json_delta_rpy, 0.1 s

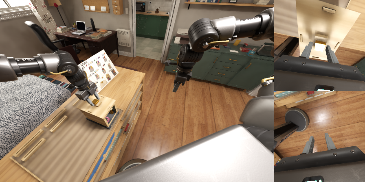R 421 -360 321, 0 0 -100, 76 -65 0, 37. L 552 120 219, -13 -15 -98, 76 -65 0, 46. Base. Head -18 48. Camera 125 -25 718, 63 -21 -74, -31 -95 0

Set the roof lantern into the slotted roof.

{"left": {"position": {"x": -4.7, "y": 3.5, "z": 9.0}}}
